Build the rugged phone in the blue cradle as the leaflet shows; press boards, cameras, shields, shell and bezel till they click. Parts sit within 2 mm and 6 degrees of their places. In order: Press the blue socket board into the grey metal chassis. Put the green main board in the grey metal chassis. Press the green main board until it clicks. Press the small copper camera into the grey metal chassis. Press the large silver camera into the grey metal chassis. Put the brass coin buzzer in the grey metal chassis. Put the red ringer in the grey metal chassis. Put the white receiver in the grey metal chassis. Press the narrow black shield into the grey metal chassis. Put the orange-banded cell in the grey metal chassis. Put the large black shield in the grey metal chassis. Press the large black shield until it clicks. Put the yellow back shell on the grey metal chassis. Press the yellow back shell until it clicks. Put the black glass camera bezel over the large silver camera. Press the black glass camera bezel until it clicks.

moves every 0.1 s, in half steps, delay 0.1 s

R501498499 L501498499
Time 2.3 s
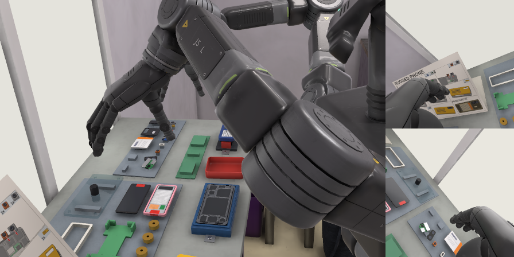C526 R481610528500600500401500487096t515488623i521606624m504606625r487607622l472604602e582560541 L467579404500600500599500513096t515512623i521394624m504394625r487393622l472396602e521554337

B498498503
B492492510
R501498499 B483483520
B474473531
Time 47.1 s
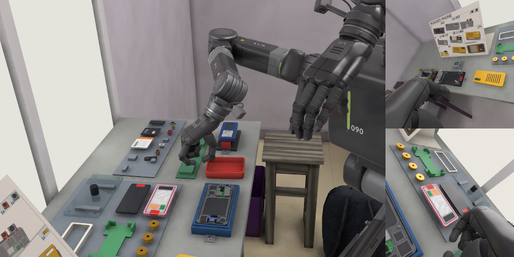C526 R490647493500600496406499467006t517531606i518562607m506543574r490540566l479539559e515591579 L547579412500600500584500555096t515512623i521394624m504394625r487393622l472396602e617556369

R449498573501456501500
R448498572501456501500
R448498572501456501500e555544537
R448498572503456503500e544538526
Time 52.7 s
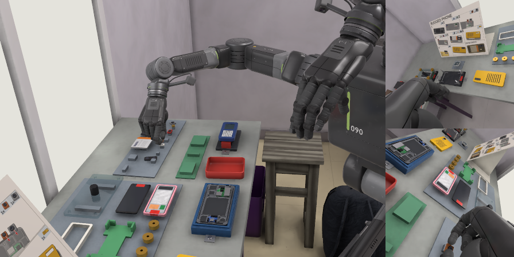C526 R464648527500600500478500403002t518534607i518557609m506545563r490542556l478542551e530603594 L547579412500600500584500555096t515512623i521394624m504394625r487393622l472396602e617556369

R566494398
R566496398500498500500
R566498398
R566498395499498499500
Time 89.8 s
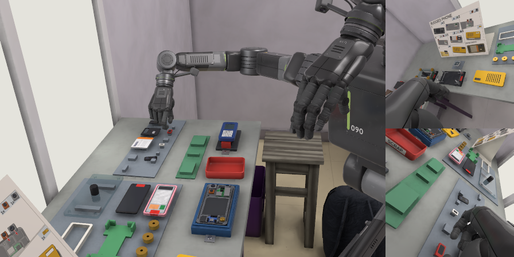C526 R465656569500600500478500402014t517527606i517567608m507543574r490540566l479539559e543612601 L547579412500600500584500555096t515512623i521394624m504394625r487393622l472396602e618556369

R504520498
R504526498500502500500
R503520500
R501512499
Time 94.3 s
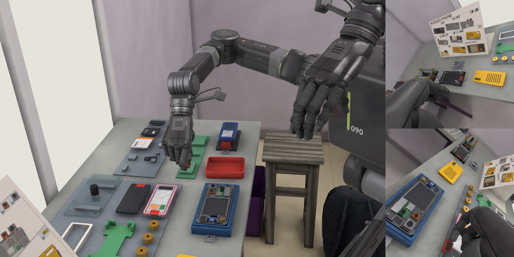C526 R484646484501600500480501402008t518531606i518562608m507545562r490542556l478542551e517592582 L547579412500600500584500555096t515512623i521394624m504394625r487393622l472396602e617556369

R527498376e443454399
R527502376499500499500e449454390
R529510380
R524530397499498499500
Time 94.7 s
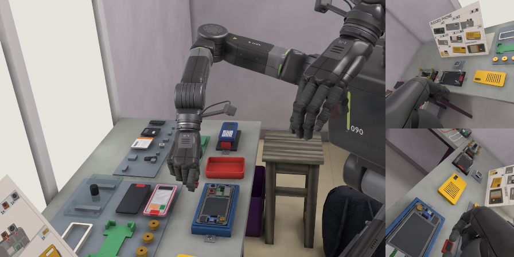C526 R488646461501600500481500402008t518531606i518562608m507545562r490542556l478542551e506584563 L547579412500600500584500555096t515512623i521394624m504394625r487393622l472396602e617556369

R519544420
R512548454
R508540480499500499500
R503522497
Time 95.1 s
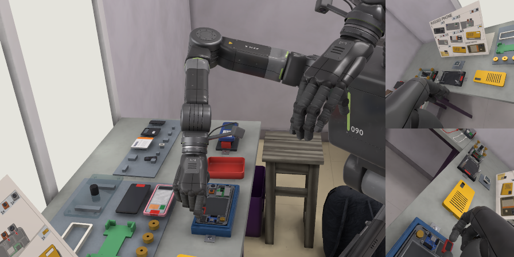C526 R491654448502600500482500402008t518531606i518562608m507545562r490542556l478542551e500583547 L547579412500600500584500555096t515512623i521394624m504394625r487393622l472396602e617556369

R501510501
hold
hold
hold
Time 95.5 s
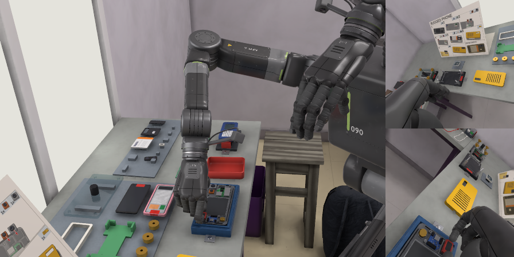C526 R492656447502600500482500402008t518531606i518562608m507545562r490542556l478542551e500584546 L547579412500600500584500555096t515512623i521394624m504394625r487393622l472396602e617556369

hold
hold
hold
R501496501
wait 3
R504504501
R504508501
R504508501
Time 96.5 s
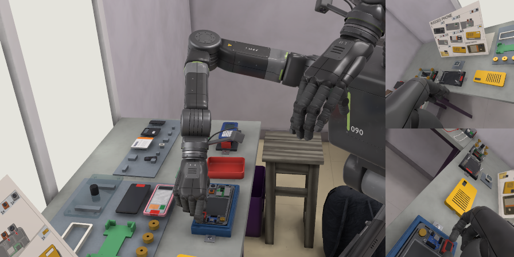C526 R492656448502600500482500402008t518531606i518562608m507545562r490542556l478542551e500584546 L547579412500600500584500555096t515512623i521394624m504394625r487393622l472396602e617556369

R501504501t499504498i501494497r500501499
Rt500501499i501498499r500501500
Rt500499500i500501500r500499500
Rt500498500r500499500
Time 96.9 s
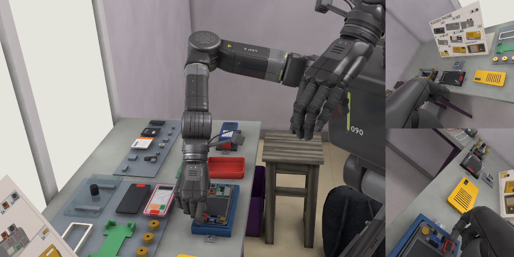C526 R492658448502600500482500402008t518531606i518562608m507545562r490543556l478542551e500585546 L547579412500600500584500555096t515512623i521394624m504394625r487393622l472396602e617556369

Rt500497500i499502500
Rt500499500i500502500m500499503r500499502l500499501
Ri500502500m500498507r500499503l501497503
R503490500m500498508r500499507l500498505
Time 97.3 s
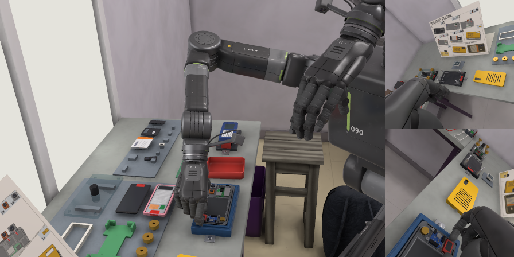C526 R492658448502600500482500402011t518528606i518564608m507545563r490541557l478541551e500585546 L547579412500600500584500555096t515512623i521394624m504394625r487393622l472396602e617556369

R503482500m500499507
R503466500m499501505r500500505l500500502e506482503
R503460500r500500503l501500502
R503468500m500501502
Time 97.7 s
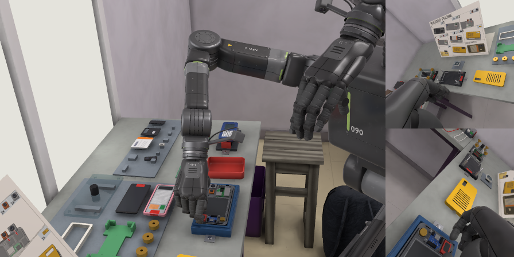C526 R492655448502600499482500402010t518529606i518565608m507543572r490540563l478539556e500584546 L547579412500600500584500555096t515512623i521394624m504394625r487393622l472396602e617556369

Rr500500502
Rm500500501l500500502
hold
hold
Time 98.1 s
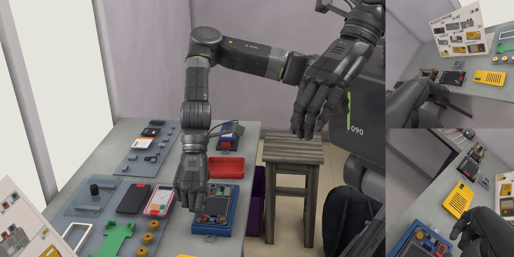C526 R492652448502600500482500402011t518529606i518565608m506544574r490540566l479539559e501582547 L547579412500600500584500555096t515512623i521394624m504394625r487393622l472396602e617556369

R499484513t500501500i500499500
R493472529t500503499i500497498m500500499r500500499
R483466557500500503500t500502500i500498500m500500501r499500500
R475474583i500499500m500499500
R468486606t500502499i500497499m500500499r500500498l500500499e535522595
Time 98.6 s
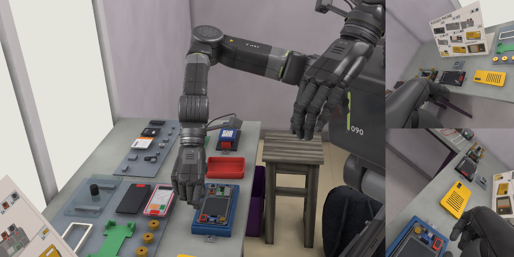C526 R490648452502600500482500402008t518531606i518564607m506544574r490540566l479539559e502582552 L547579412500600500584500555096t515512623i521394624m504394625r487393622l472396602e617556369

R465494615500502500500t500500501i500498500m500501500r501500500l500500501e542528599
R462496618t500500499i500498500m500501500l501500500
R464498619t500502499i500497499m500500499r500500499l500500499
R464498619t499500500i500499500m500500501r499500500l501500500
